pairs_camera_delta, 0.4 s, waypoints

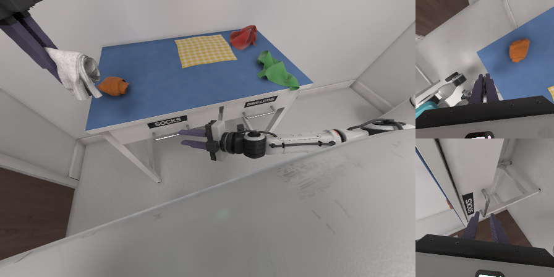R -90 -5 534, -86 -9 50, 16 89 44, 32. L -323 -141 326, 0 53 85, 8 -84 53, 8. Base. Head -19 58. Camera 1139, 0 -53 -85

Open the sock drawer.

R: position x=-27 y=-3 z=+21 rotation rx=+0.0 ry=+0.2 rz=+0.0 | L: position x=+0 y=+0 z=+0 grip=-1 | base forward=+0 left=+0 turn_left=+0.0
